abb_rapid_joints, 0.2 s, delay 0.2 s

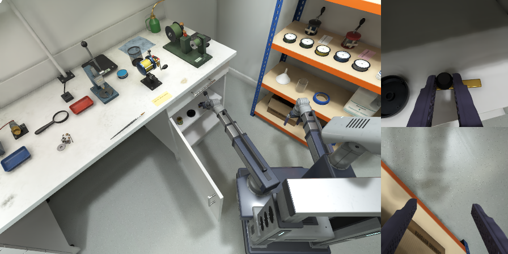R joints 0 51 51 0 -90 0, 551 -171 423, 0 0 -100, 0 100 0, 80. L joints 24 86 90 -12 -44 -163, 723 501 500, 60 42 -68, 58 -82 1, 23. Torso joints 172. Camera -368 459 1736, 57 8 -81, 2 -100 -9
T_ROB_R: MoveAbsJ [0.1,50.5,50.6,0.0,-90.0,-0.1], vmax, fine, tool0;
T_ROB_R: g_MoveTo 80.0;
T_ROB_L: MoveAbsJ [23.6,86.4,90.3,-12.1,-43.7,-163.0], vmax, fine, tool0;
T_ROB_L: g_MoveTo 23.1;
Set_torso [172.0];

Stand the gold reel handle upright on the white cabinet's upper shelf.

T_ROB_L: MoveAbsJ [24.1,101.6,105.6,-9.9,-48.6,-165.1], vmax, fine, tool0;
T_ROB_L: g_MoveTo 17.4;
